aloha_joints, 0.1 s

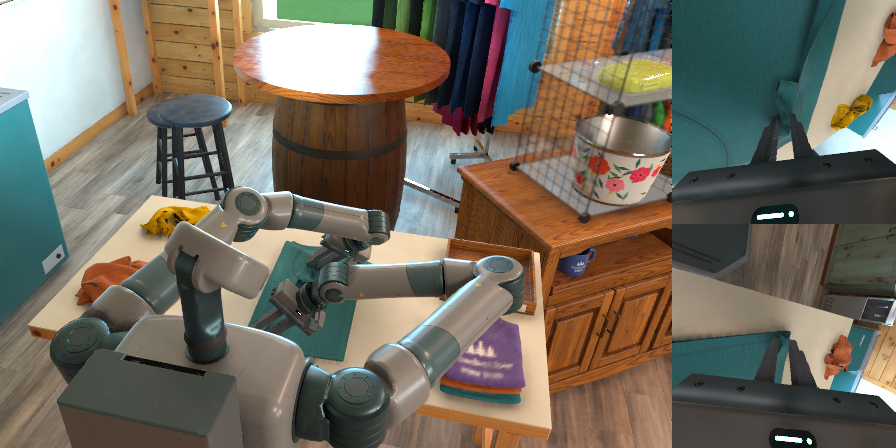R joints 94 35 -100 134 -99 37 -82, 409 58 29, -6 71 -70, -5 70 71, 20. L joints 103 -15 -120 57 -92 100 -103, 715 -4 28, 25 64 -72, -28 76 58, 20. Torso joints 528. Base. Camera -588 -347 1045, 82 18 -55, 23 -97 2
[1.792, -0.254, -2.102, 0.988, -1.603, 1.753, -1.801, 0.16, 1.635, 0.608, -1.749, 2.340, -1.736, 0.646, -1.427, 0.15, 0.528, 0.000, 0.000, 0.000]

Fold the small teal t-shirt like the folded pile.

[1.788, -0.289, -2.092, 0.932, -1.594, 1.765, -1.825, 0.16, 1.663, 0.639, -1.769, 2.350, -1.696, 0.628, -1.464, 0.15, 0.527, 0.000, 0.000, 0.000]
